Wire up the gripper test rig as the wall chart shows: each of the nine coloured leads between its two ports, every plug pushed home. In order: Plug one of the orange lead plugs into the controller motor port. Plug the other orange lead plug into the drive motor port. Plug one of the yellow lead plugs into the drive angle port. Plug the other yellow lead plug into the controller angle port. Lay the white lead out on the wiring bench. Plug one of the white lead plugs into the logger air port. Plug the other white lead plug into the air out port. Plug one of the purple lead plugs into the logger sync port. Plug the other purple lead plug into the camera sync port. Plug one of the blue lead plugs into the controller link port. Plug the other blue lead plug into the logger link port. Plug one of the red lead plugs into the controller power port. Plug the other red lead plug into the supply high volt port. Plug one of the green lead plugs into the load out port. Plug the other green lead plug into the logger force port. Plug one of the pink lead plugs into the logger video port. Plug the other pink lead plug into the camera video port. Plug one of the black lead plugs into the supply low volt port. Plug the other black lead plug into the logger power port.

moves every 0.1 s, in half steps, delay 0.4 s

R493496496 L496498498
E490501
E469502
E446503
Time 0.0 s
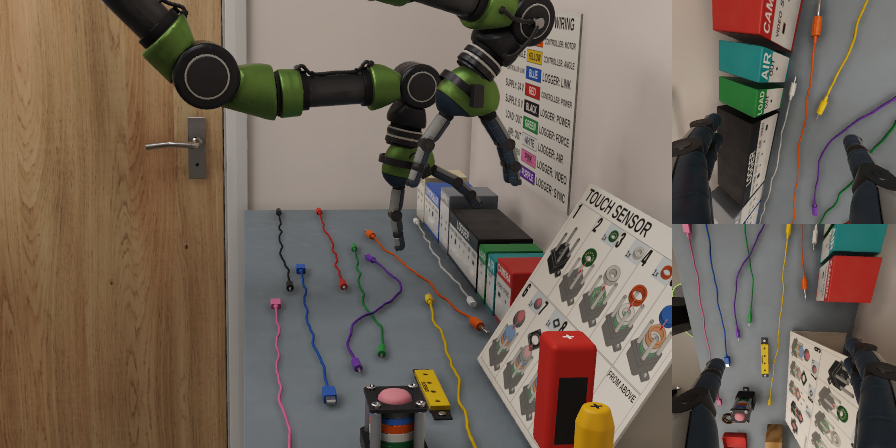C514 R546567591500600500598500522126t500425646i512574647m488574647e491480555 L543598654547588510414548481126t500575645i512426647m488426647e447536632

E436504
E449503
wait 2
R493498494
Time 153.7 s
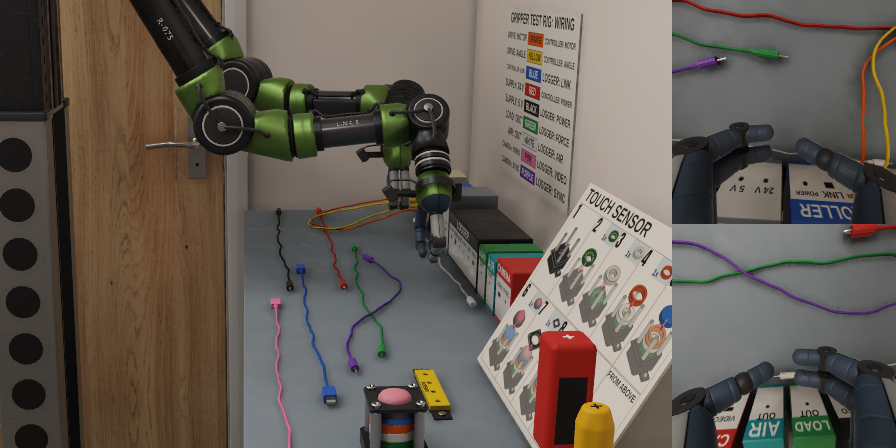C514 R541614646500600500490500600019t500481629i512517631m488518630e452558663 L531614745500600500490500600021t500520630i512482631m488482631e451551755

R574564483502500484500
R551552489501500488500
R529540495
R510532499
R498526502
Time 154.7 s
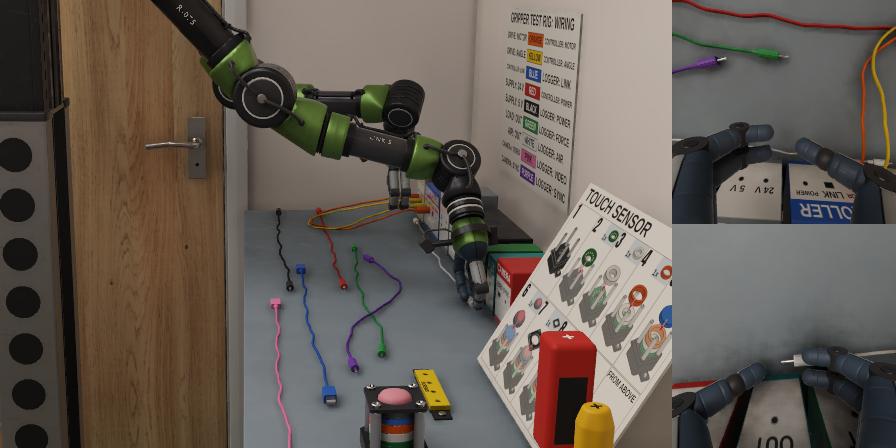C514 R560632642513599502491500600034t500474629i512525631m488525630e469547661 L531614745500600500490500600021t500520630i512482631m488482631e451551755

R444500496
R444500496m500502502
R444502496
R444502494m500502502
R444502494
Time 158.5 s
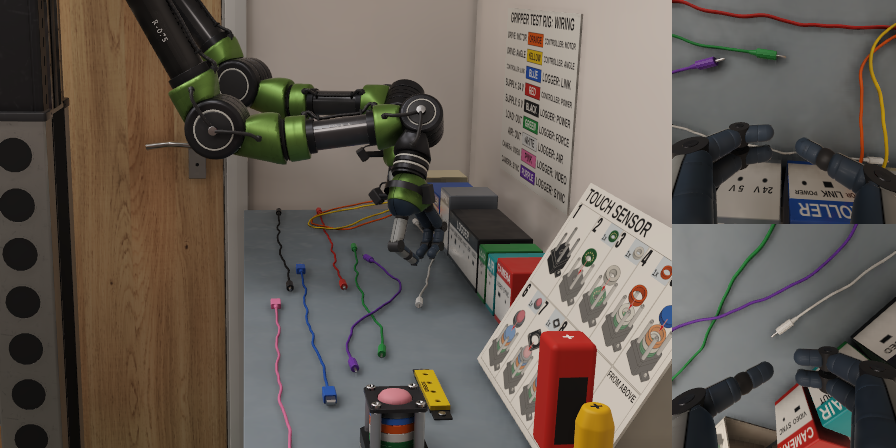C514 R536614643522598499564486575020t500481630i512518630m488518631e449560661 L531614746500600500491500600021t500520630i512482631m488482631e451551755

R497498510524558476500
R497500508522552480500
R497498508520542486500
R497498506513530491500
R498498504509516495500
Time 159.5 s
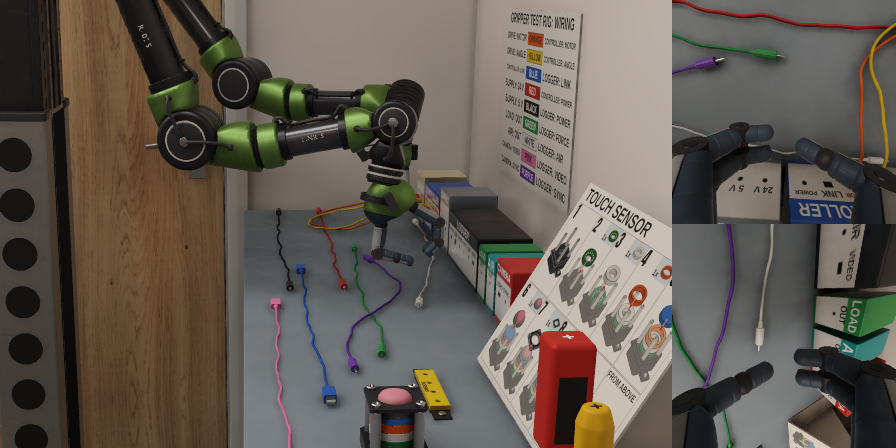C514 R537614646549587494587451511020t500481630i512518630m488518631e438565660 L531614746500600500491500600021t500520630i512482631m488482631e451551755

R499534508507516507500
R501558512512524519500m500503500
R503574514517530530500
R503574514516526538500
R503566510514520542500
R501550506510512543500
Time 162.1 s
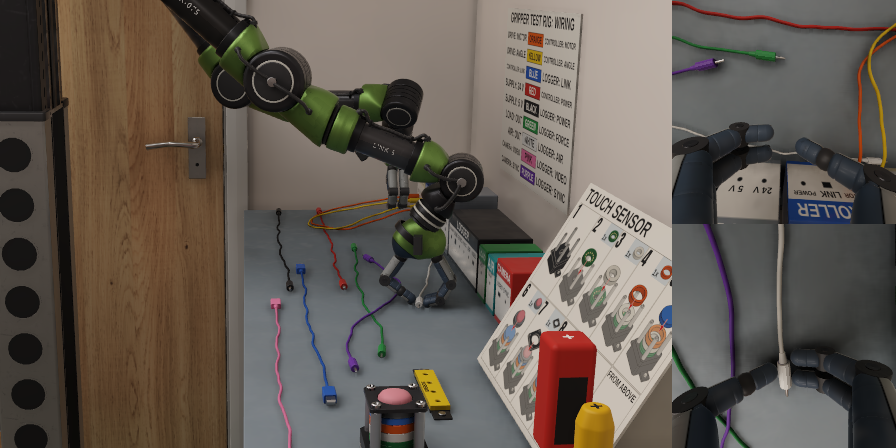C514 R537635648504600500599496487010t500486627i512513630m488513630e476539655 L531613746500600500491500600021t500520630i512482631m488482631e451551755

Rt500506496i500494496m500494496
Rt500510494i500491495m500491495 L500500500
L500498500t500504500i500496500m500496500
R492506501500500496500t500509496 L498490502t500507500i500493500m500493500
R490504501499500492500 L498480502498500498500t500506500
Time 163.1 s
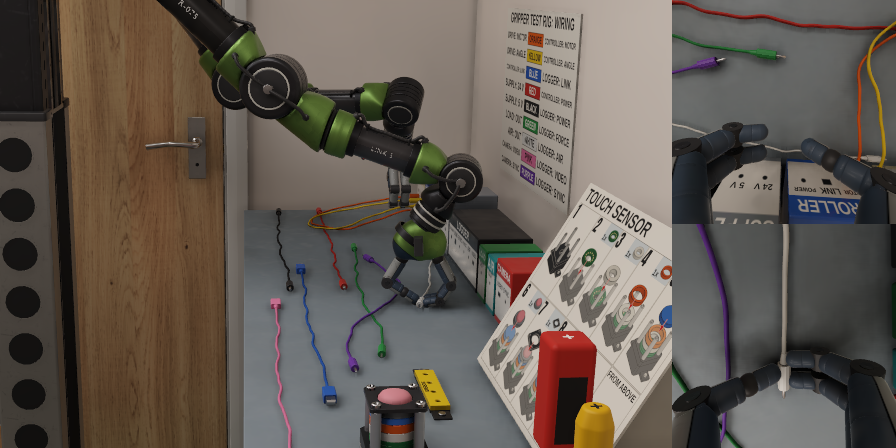C514 R538635648507600499599493487005t500489625i512510629m488511629e473542655 L531612746501600500491500600033t500526630i512476631m488476631e451551755

R493442487494500459500t500509495i500491496m500490495 L496458502497498492500
R493426489494500463500
R494412497495500465500 L498488502
R493404505497500470500
R495406514499500474500
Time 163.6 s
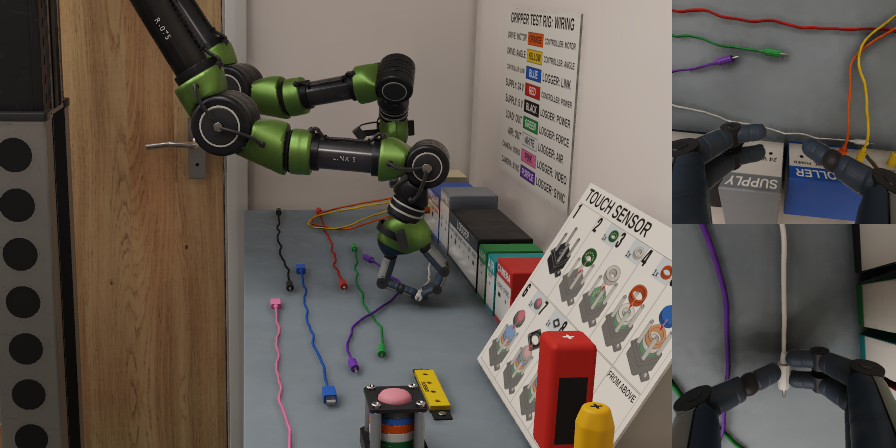C514 R537629646534594496593466488005t500489626i512510629m488510629e449560658 L531600746509600497491504599034t500526630i512475631m488475631e446554757

R494422518498500480500
R494444516500500484500
R497466510
hold
hold
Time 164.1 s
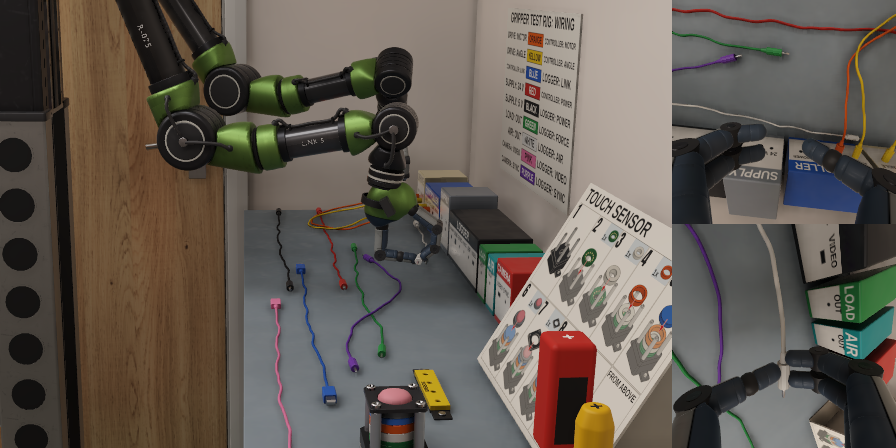C514 R537613647551586494585448489004t500489626i512510630m488510629e439565659 L532599746510599497490504599034t500526630i512475631m488475631e446554757

hold
hold
R498502502 L498502500
R498516502e504516500 L498516502e502516500
R498534502e504534500 L498534502e502534500
R498552502e502550500 L498554502e502550500
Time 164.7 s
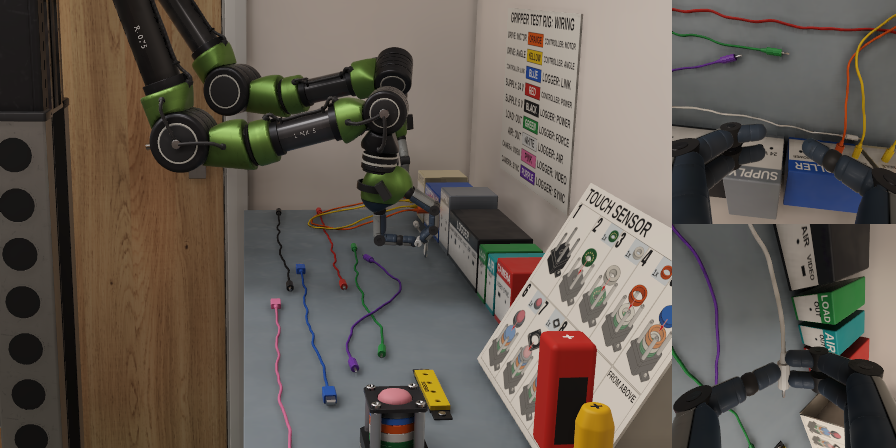C514 R537607648556583494582444489004t500488626i512510630m488510629e436566660 L532599746510599497490504599034t500526630i512475631m488475631e446554757

R498562502e502556500 L498562502e502556500
R498564500e502556500 L498564500e502556500
R498556500e502556500 L498556500e502556500
R498538500e504548500 L498538502e504548500
hold
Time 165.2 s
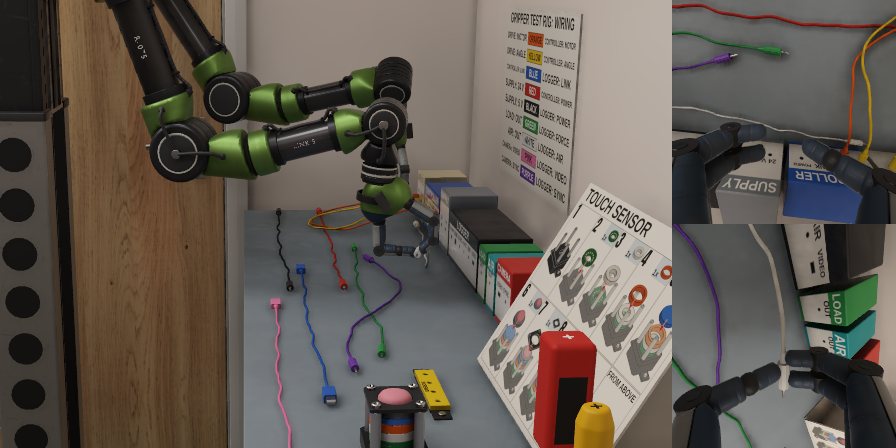C514 R537615648556583494582444489004t500488626i512510630m488510629e435572660 L532606746510599497490504599034t500526630i512475631m488475631e446561757

R498504502
hold
hold
R497500492498500500500 L496500500
R498500480 L496500500
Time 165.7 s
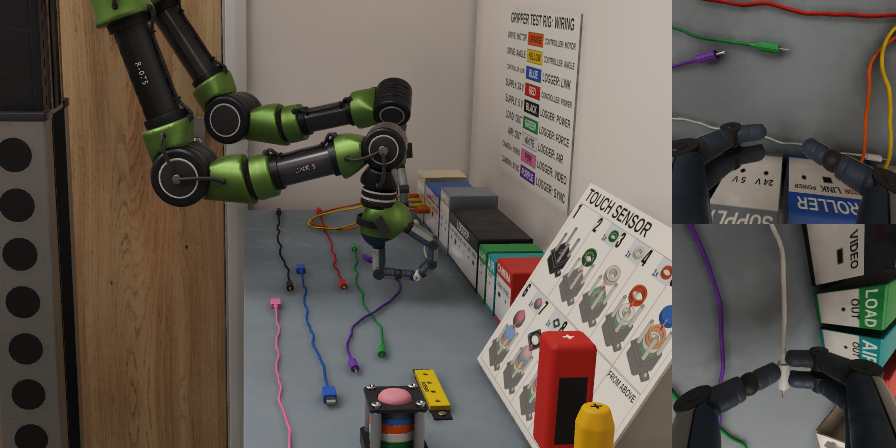C514 R537622648556583494582444489004t500488626i512510630m488510629e435580660 L532613746510599497490504599034t500526630i512475631m488475631e446569757

R498500456496498500500
R501498434496498500500 L496500500500502498500
R501498412494496501500
R500498396491496505500
R501498386489498507500
R502498384487498511500
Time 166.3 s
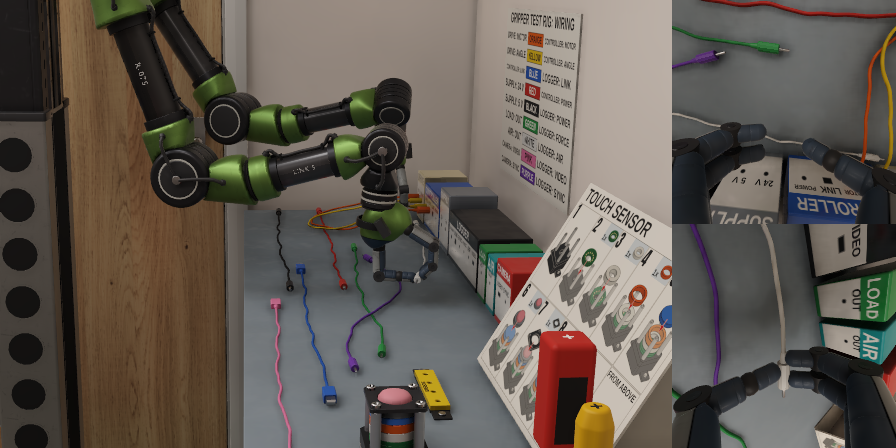C514 R537622644556583493582444490004t500488626i512510630m488510629e436581659 L531614746510599497490504599034t500526630i512475631m488475631e446569757

R502498384487498513500
R502496384486500517500
R503496392488500519500
R502496404490500519500
R501496426492500515500
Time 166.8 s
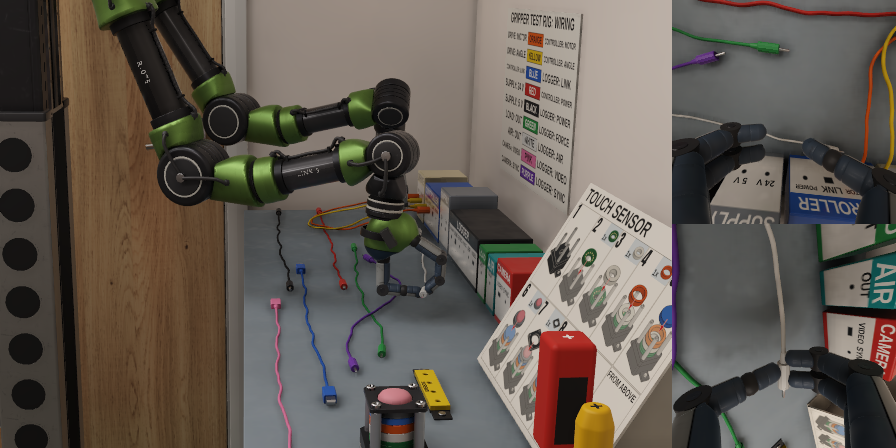C514 R538623623553584489584447495004t500488626i512510630m488510629e440579653 L531614746510599497491504600034t500526630i512475631m488475631e445570757

R499496448495500512500
R499496472495502508500
R497496488
hold
hold
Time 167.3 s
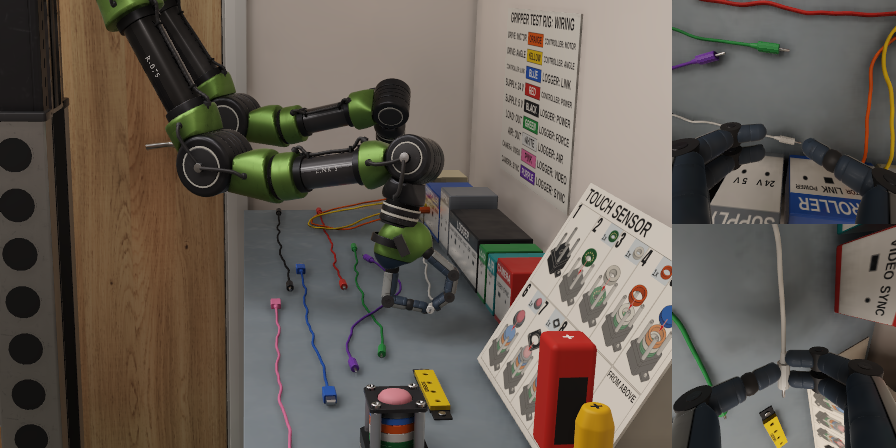C514 R538623602542589484590457499004t500488626i512510630m488510629e451572644 L531614746510599497491504600034t500526630i512475631m488475631e445570757

hold
L513516509500500504500
L532536517501498508500
L554558525503498512500
L565570531505498515500
L559568528505500513500
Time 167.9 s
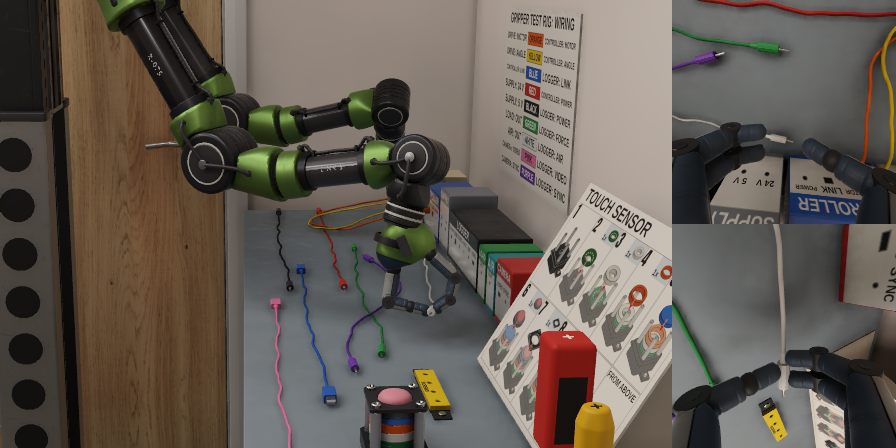C514 R538622600540590482591459499004t500488626i512510630m488510629e452571644 L531614746510599497491504600034t500526630i512475631m488475631e445570757

L542560522503500510500
L523548514
L511538509
L498528504
L488520501
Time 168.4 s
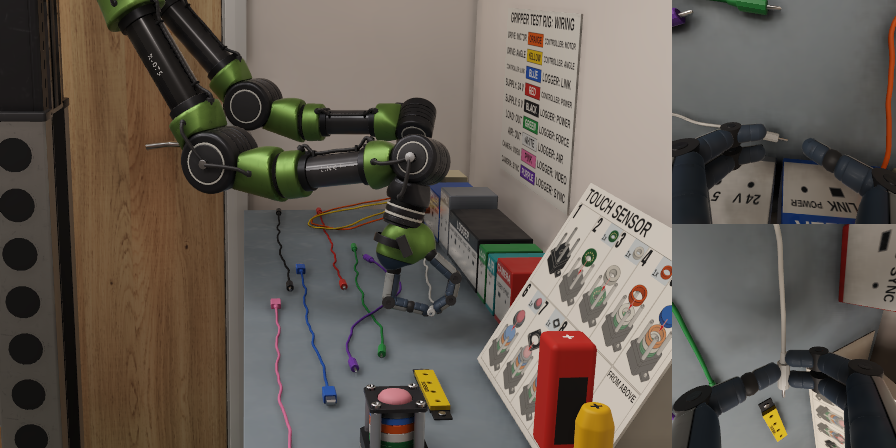C514 R538622600540590482591459499004t500488626i512510630m488510629e452571644 L542626750501600499490501600034t500526630i512475631m488475631e461557756

L472512499
L460506498
L450502497
L444502496
L442502496
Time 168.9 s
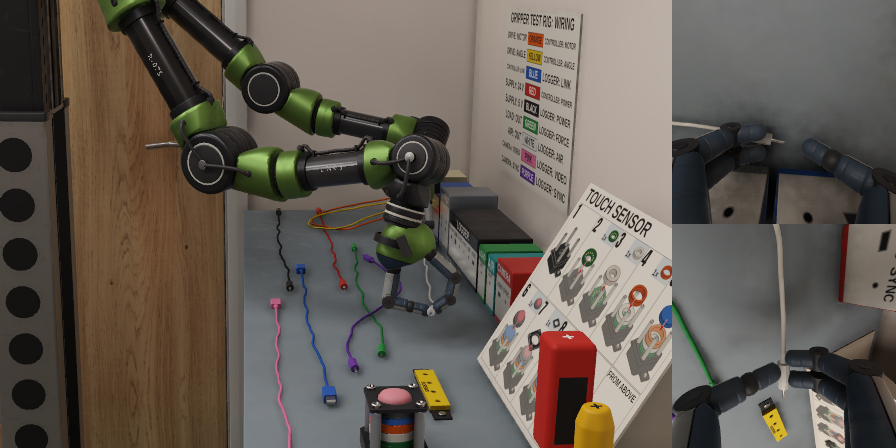C514 R538622600540590482591459499004t500488626i512510630m488510629e452571644 L544633751499600500490500600034t500526630i512475631m488475631e465553755

L444502496
L446500497
L448498497
L456486498m500499501
L466472499
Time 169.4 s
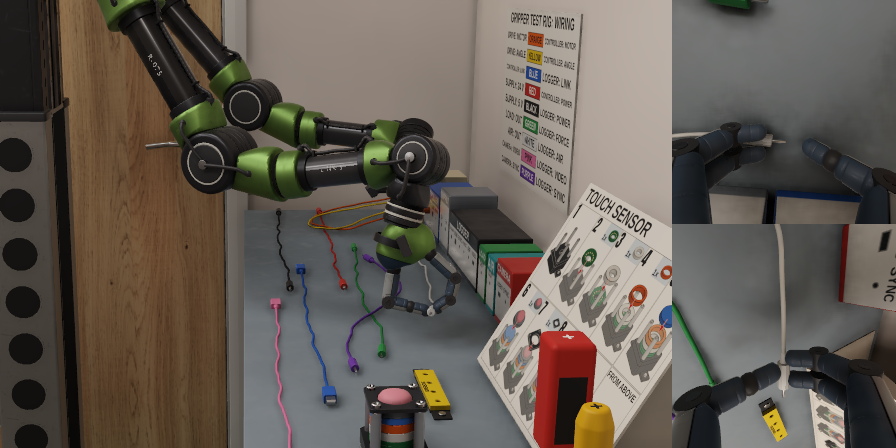C514 R538622600540590482591459499004t500488626i512510630m488510629e452571644 L535633751500600499490501600034t500526630i512475631m488475630e453565757

L480460500
L490456501
L494466501
Lm500500499
hold
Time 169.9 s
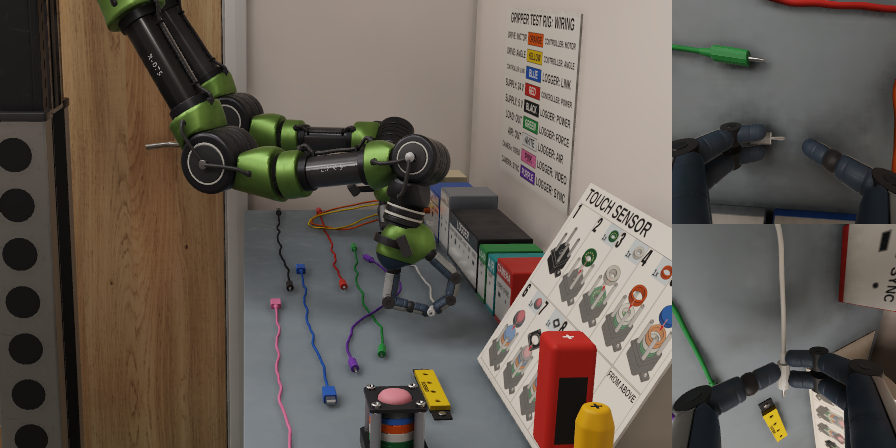C514 R538622600540590482591459499004t500488626i512510630m488510629e452571644 L527632750500600500490500600034t500526630i512475631m488475631e446570758

hold
hold
R498498502499500494500 L498492502500500498500t500495500i500505500m500505500
R498496502495500485500t500505498i500496498m500496498 L498484502498500496500
R496494502489500471500t500497502i500503500m500503500 L497468506497500490500t500495500i500505500
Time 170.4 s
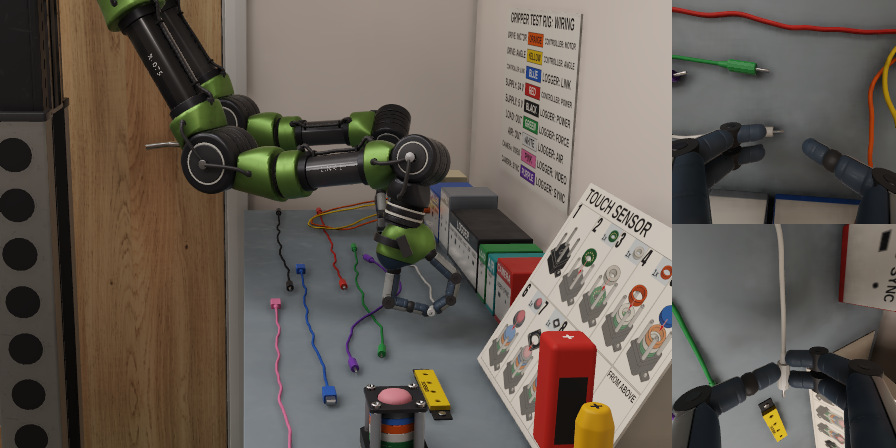C514 R538622600540590482591459499004t500488626i512510630m488510629e452571644 L525626750500600500490500600034t500526630i512475631m488475630e444571758

R494492503482500458500t500493503i500507501m500507501 L495450512496500483500t500499500i500501500m500500501
R492488503477500449500t500493503i500508501m500507501 L493440531496500483500t500496498i500503499m500503499
R491484505477500447500 L493438554497500488500t500498500i500502500m500503500
R494478503486500462500i500503500 L495452586500500498500t500496498i500503499m500503499
R496472504496502483500t500500499 L499470612503500508500t500500501i500501500m500501500
R499468508507502509500t500500499 L501484633505500515500
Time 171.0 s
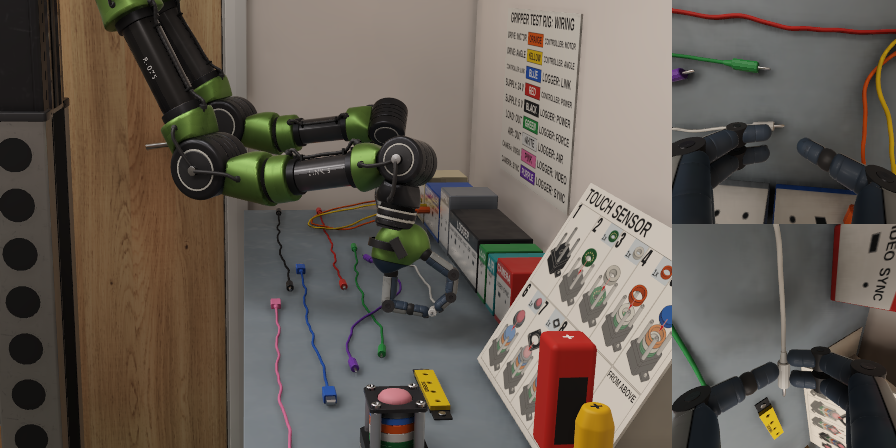C514 R539622600551583478586448501010t500486628i512512630m488513630e446575646 L526622750504600499490502600025t500521630i512480631m488479631e442572759

R500468520518502526500i500499500 L500494643505500515500
R499470546521500528500 L497496648503500510500
R493474574520500520500 L493498650503500506500
R488482603517498508500 L493498652
R483488627515496495500 L491498650
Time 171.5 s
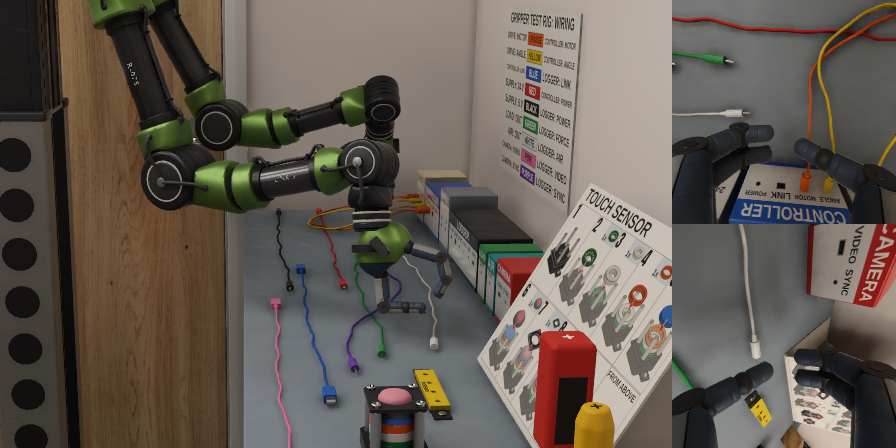C514 R538617600565571472574433505020t500481629i512518631m488518631e438579650 L525613769504600499491502600020t500519629i512482630m488482630e441574767

R482496643513496489500 L492498640
R483500649515496489500 L495498626
R483500651517494492500 L496500596
R485500649519494494500 L497500568
R485498649519494494500 L496498538
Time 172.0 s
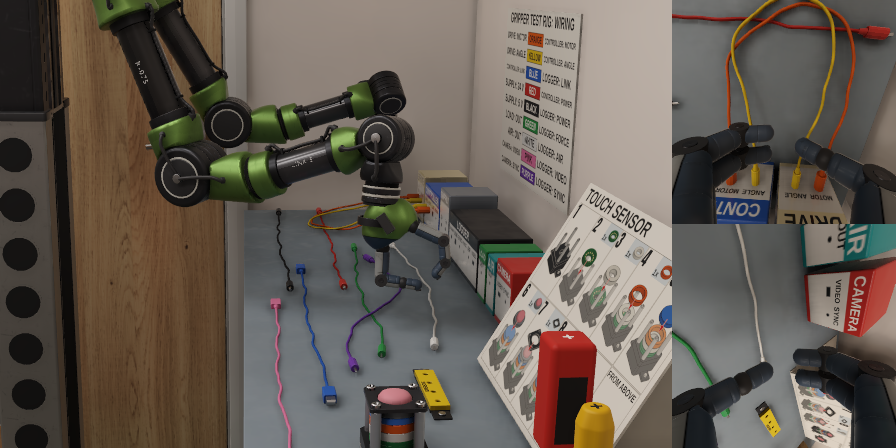C514 R537614615558579481580440498019t500481629i512517631m488518631e439579652 L525613796500600500490500600020t500519630i512482630m488482630e441574775

R485498649520494496500 L496498518
R483498649520494498500
R483498649522492498500 L498498502
R483500649522492500500
R485500649522492502500
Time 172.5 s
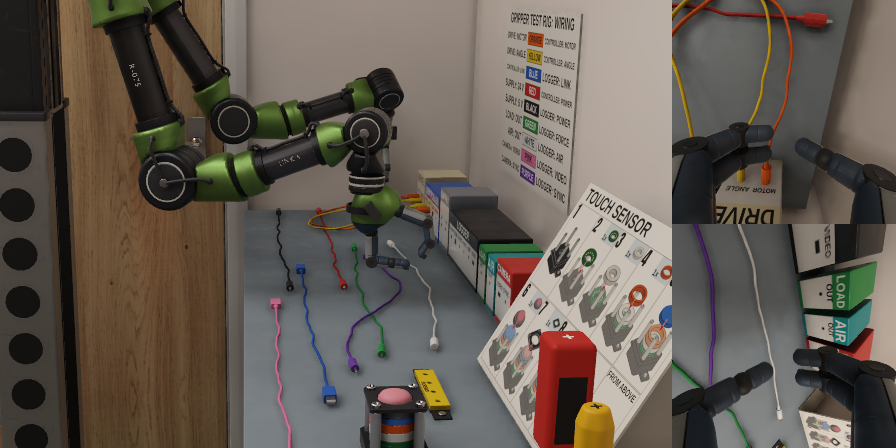C514 R535614645563577491577436494019t500481629i512517631m488518631e430582660 L525613815500600500491500600020t500519630i512482630m488482630e442573782

R485498649520492506500
R485498649519494508500
R485498649519494510500
R485498649519494512500
R487498649517494514500
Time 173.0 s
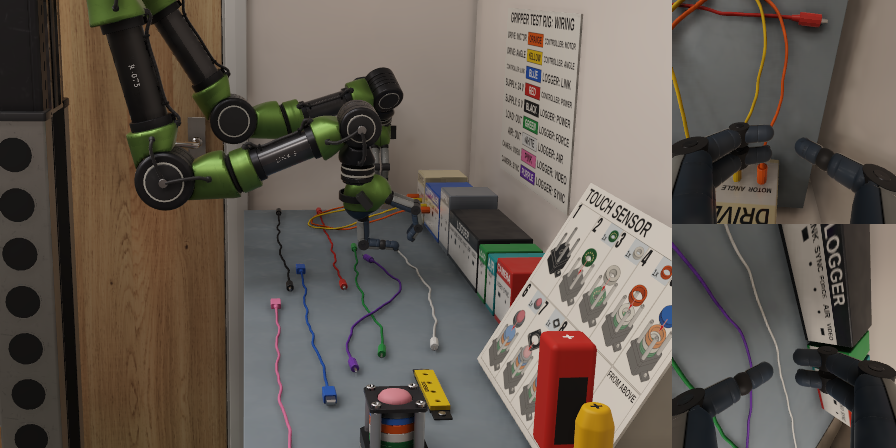C514 R532614678564577506577437487019t500481629i512517631m488518631e427583666 L524613816500600500490500600020t500519630i512482630m488482630e442573782

R487498647514494518500
R486498639512494517500
R487496625510496517500
R490496598507498513500
R493496570505498511500
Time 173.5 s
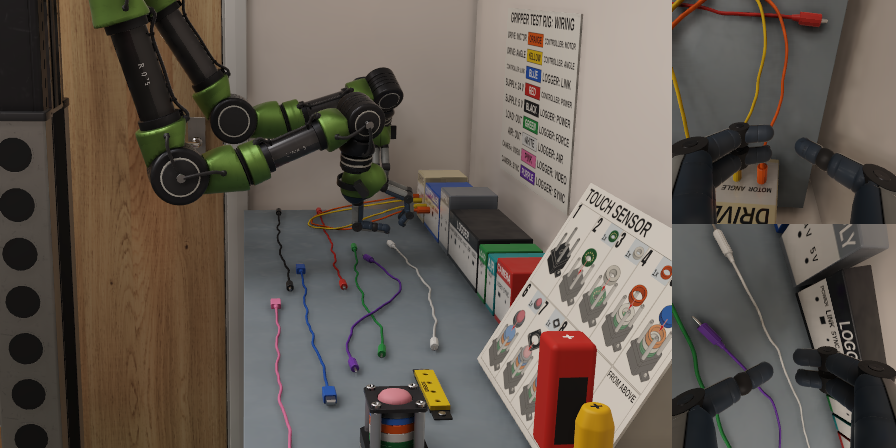C514 R529614705558580516581444484019t500481629i512517631m488518631e431582670 L525613816500600500490500600020t500519630i512482630m488482630e442573782

R494498540
hold
hold
hold
hold
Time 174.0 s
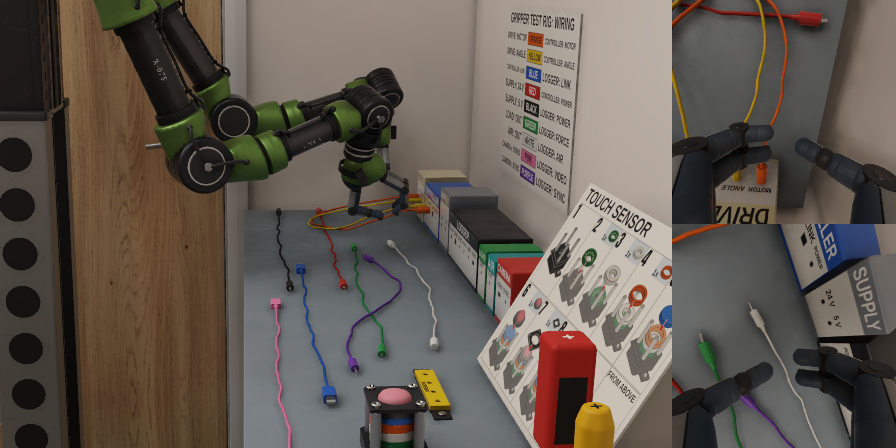C514 R528614729549584522587454482019t500481629i512517631m488518631e439578678 L525613816500600500490500600020t500519630i512482630m488482630e442573782

hold
R498498498
R498498496 L500498498
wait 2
L498498498
hold
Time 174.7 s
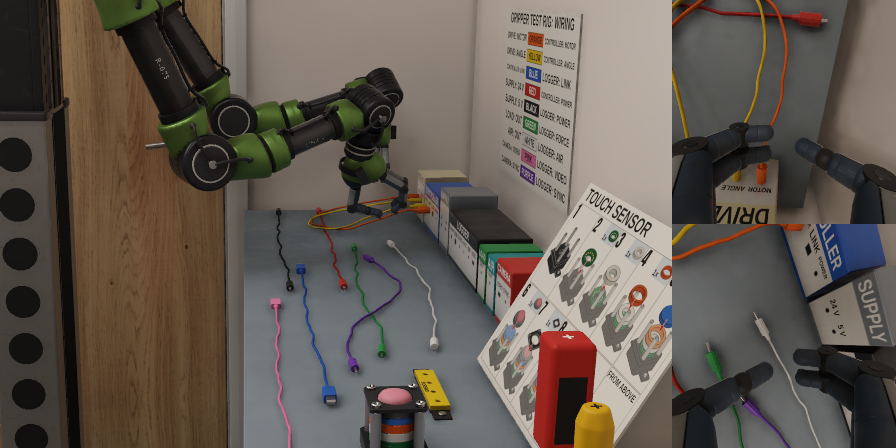C514 R527614732548585523588455483019t500481629i512517631m488518631e440578679 L525613816500600500490500600020t500519630i512482630m488482630e442573782

hold
B500498500
B500490500
B500479500
B500468500
B500458500
B500448500
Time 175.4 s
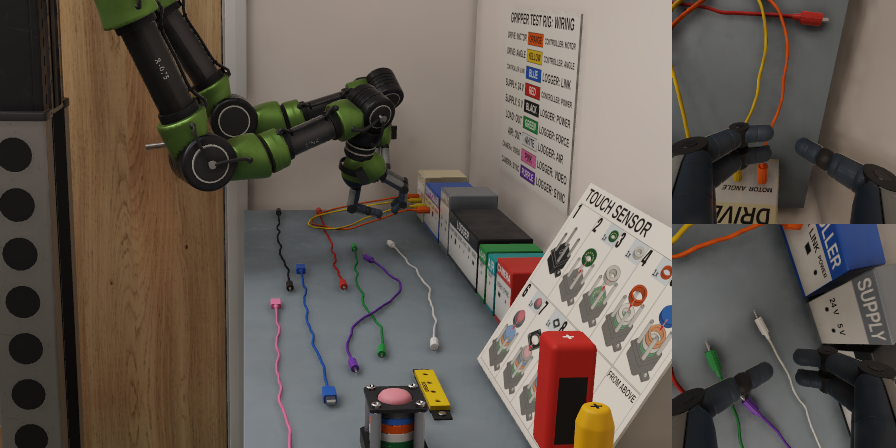C514 R527614731548585523588455483019t500481629i512517631m488518631e440578679 L525614815500600500490500600020t500519630i512482630m488482630e442573782

B501441500
B501437500
B500434500
B500432500
B500432500
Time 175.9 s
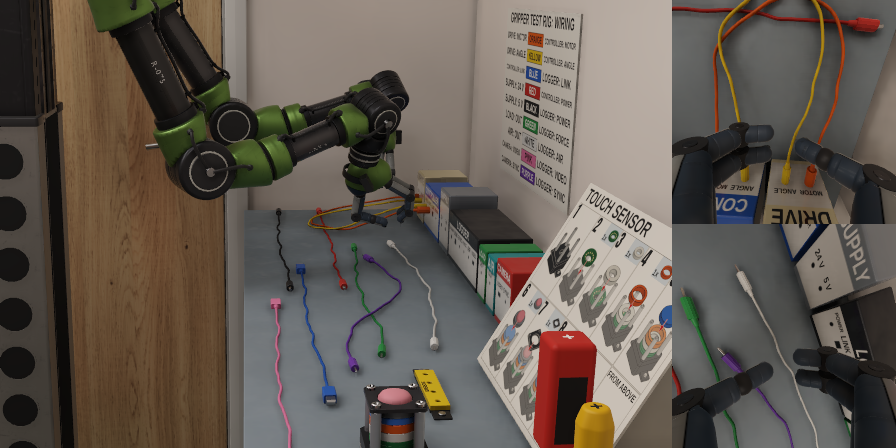C514 R529614709548585523588455483019t500481629i512517631m488518631e441578660 L527613794500600500490500600020t500519630i512482630m488482630e444573763

B501435500
B500439500
B500445501
B500453501
R498498504 B501463500
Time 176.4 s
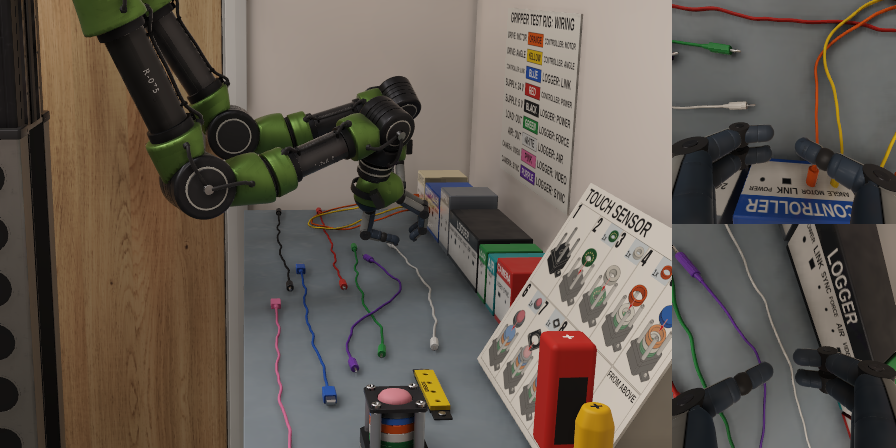C514 R533613671548585523588455483019t500481629i512517631m488518631e446578619 L531613755500600500490500600020t500519630i512482630m488482630e448573722

B500473500
B500483500
hold
hold
hold
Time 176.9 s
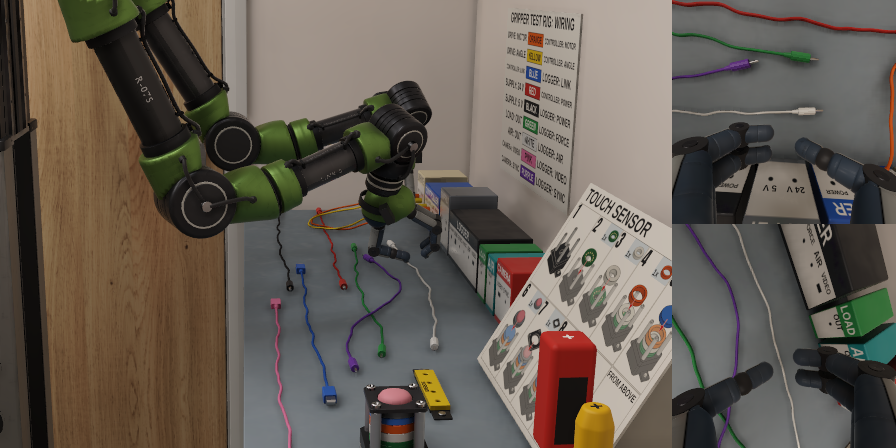C514 R536614648548585523588455482019t500481629i512517631m488518631e448578598 L533613733500600501490499600020t500519630i512482630m488482630e450573701

hold
hold
hold
R499498494 L497496510
R499498494 L495498528
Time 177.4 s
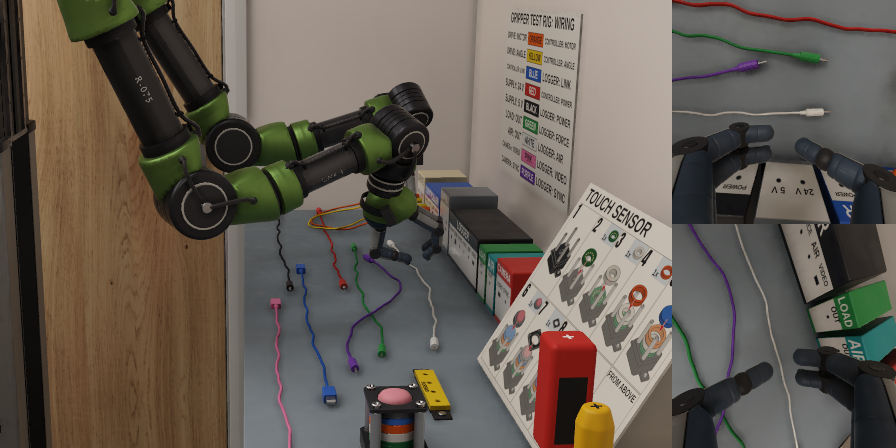C514 R536614647548585523588455483019t500481629i512517631m488518631e449578594 L533614731500600500490500600020t500519630i512482630m488482630e451573697

L491498551
R499500494 L489498565
R498500496500502500500 L489498565
L493498554
L493498533
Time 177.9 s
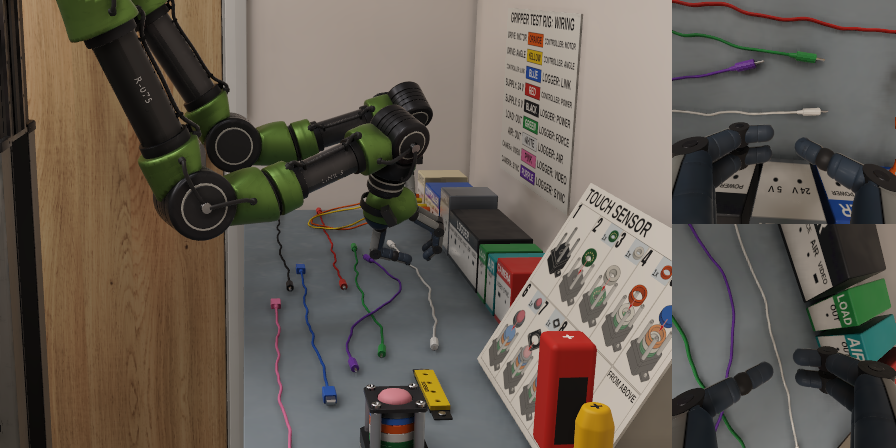C514 R536613646548585523588455483019t500481629i512517631m488518631e449578594 L533613733500600500490500600020t500519630i512482630m488482630e451573697

R498498498
hold
L498498500
hold
hold
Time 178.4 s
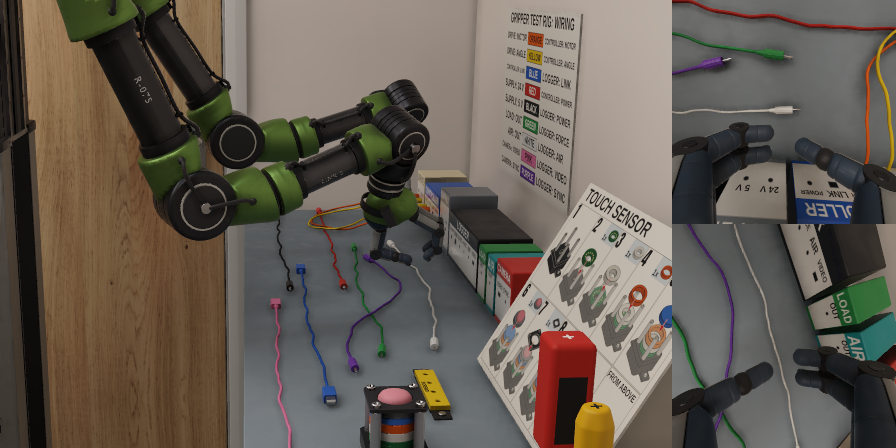C514 R536614645548585523588455482019t500481629i512517631m488518631e448578594 L532613744500600500490500600020t500519630i512482630m488482630e451572702

R498498496498494496500i500501500 L498498500
R499500492495488491500 L498498500500502500500
R498500484489478485500 L498498502
R498500478486470480500 L498500502
R497500470481460474500 L498500502500500502500
R497500466475452469500
R498498462471448469500 L498498498
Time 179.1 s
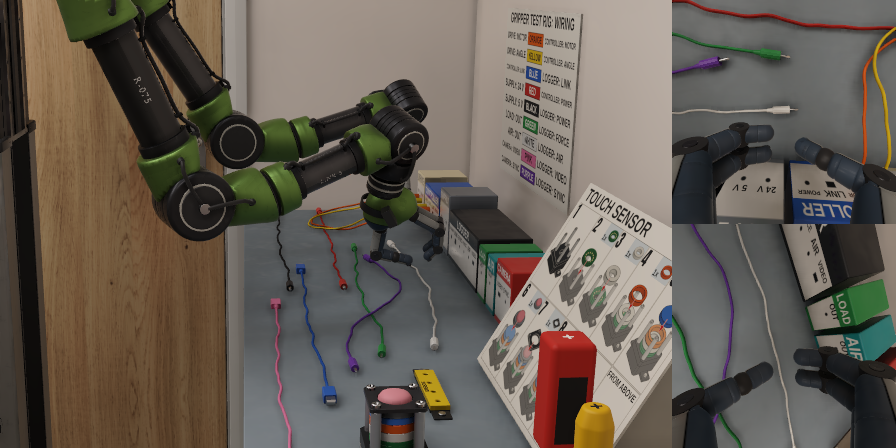C514 R536614645549584523587453486020t500481629i512518631m488518631e448578593 L532613745500600500491500600020t500519630i512482630m488482630e451572702

R498498462467446472500
R500498462464446476500
R500500462462448480500
R500498462459448484500
R500498462459448488500
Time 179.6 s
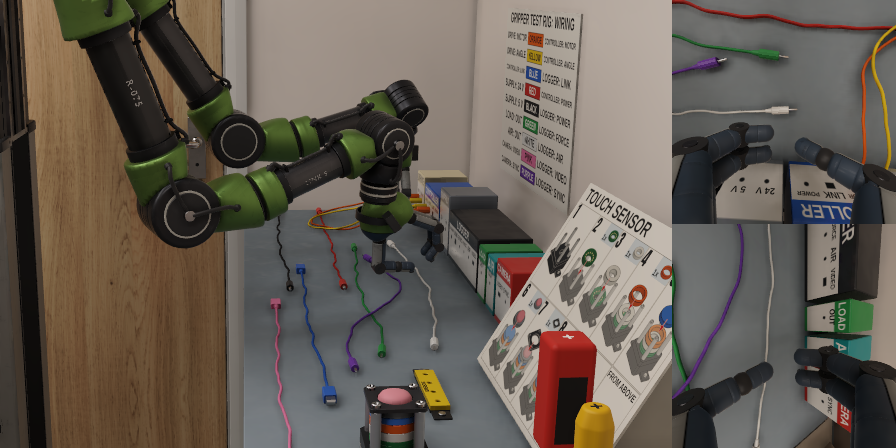C514 R536614639557578527576438519020t500481629i512518631m488518631e443580591 L532614745499600500491500600020t500519630i512482630m488482630e452571702

R500498462456446494500
R500498462456446500500
R502498462455444503500
R502498462455444507500
R502498464457444512500
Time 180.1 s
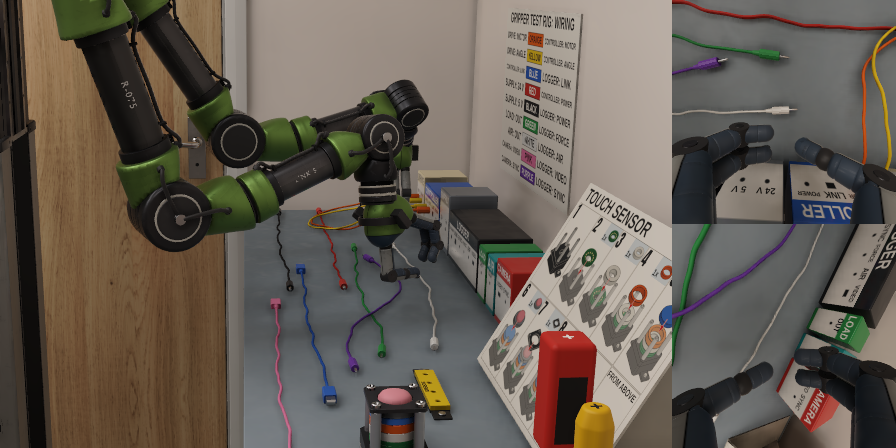C514 R537614631555579527551442563020t500481629i512518631m488518631e440581590 L532614745499600500491500600020t500519630i512482630m488482630e452571702

R501496466456444516500
R501496466458444520500
R501496466462442520500
R504496464466440519500
R502498464468438517500
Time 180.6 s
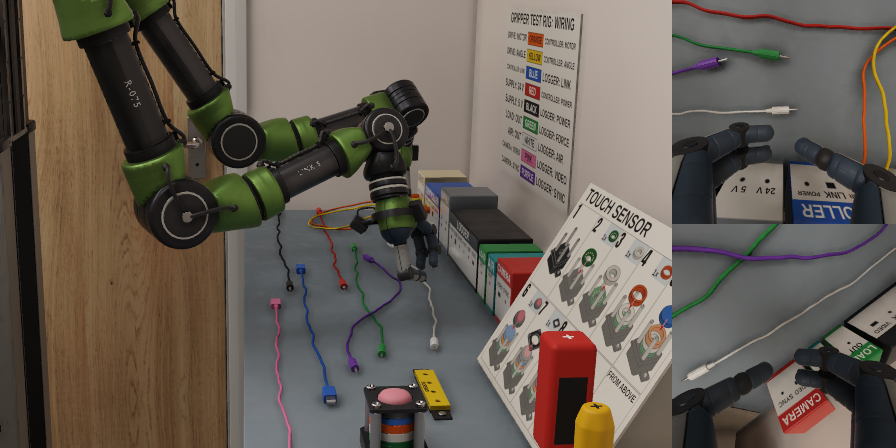C514 R537614624541589521523468592020t500481629i512518631m488518631e443580592 L532614745499600500491500600020t500519630i512482630m488482630e452571702

R502498464473438513500
R500498464475436510500
R500498462479434506500
R500498462481434504500
R500498460483434504500
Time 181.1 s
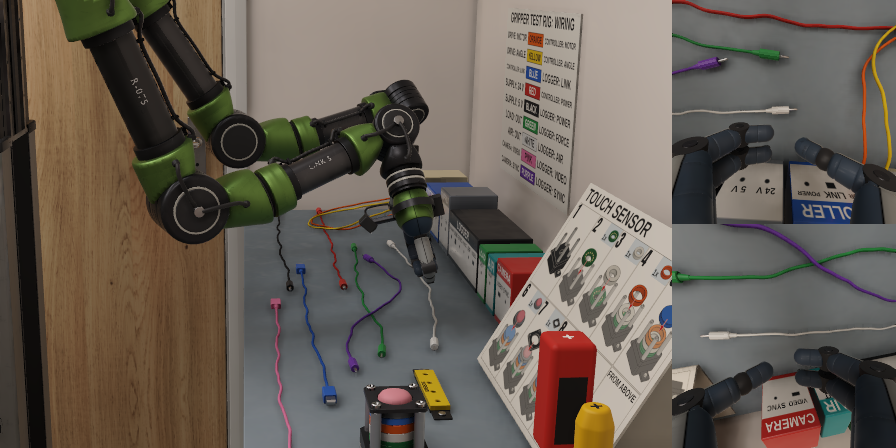C514 R537613618523596512489490599020t500481629i512518631m488518631e446579593 L532614745499600500491500600020t500519630i512482630m488482630e452571702

R500498462483432504500
R502498462485432505500
R502500462487432505500
R502498462487432505500
R500498462489432505500
